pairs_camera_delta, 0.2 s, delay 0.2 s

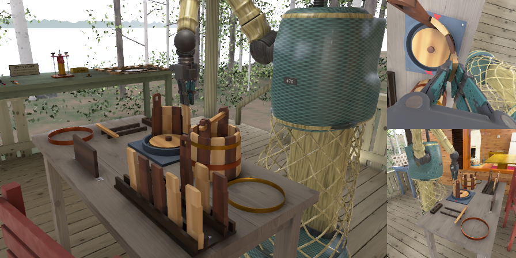R -27 -118 1266, 2 94 34, 82 -20 53, 11. Base. Camera 1271, 1 -95 -32

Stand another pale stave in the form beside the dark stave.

position x=-3 y=+12 z=+6 rotation rx=+0.3 ry=-1.3 rz=-0.9 grip=-11 | base forward=+0 left=+0 turn_left=+0.0
